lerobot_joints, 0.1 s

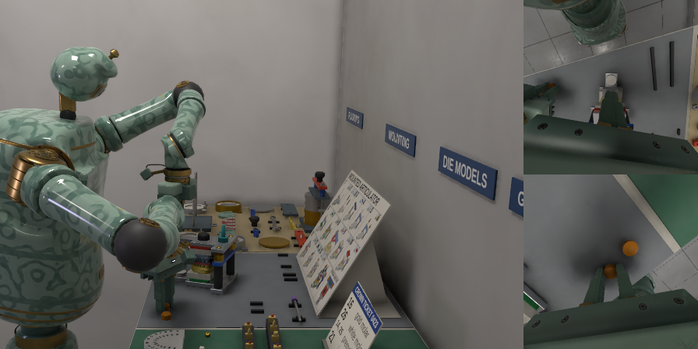R joints 82 45 -94 136 -144 106 92, 324 -151 866, 0 0 -100, -55 -83 0, 21. L joints 127 18 -110 125 -95 78 -133, 340 38 994, 0 -2 -100, 49 87 -1, 0. Torso joints 293. Base. Camera 441 -1476 1426, 7 98 -19, 100 -7 3
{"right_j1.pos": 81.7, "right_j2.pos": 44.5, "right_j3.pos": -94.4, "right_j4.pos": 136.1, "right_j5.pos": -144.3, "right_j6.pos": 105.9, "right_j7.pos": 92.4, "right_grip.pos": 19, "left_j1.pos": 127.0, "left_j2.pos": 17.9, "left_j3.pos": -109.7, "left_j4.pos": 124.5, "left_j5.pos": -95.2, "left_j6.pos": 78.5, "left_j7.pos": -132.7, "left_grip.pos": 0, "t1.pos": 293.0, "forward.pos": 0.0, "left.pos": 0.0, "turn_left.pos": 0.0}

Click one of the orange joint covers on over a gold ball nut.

{"right_j1.pos": 84.0, "right_j2.pos": 44.2, "right_j3.pos": -92.7, "right_j4.pos": 136.9, "right_j5.pos": -141.6, "right_j6.pos": 107.9, "right_j7.pos": 91.6, "right_grip.pos": 10, "left_j1.pos": 127.0, "left_j2.pos": 17.9, "left_j3.pos": -109.7, "left_j4.pos": 124.5, "left_j5.pos": -95.2, "left_j6.pos": 78.5, "left_j7.pos": -132.7, "left_grip.pos": 0, "t1.pos": 293.0, "forward.pos": -0.1, "left.pos": 0.0, "turn_left.pos": 0.0}
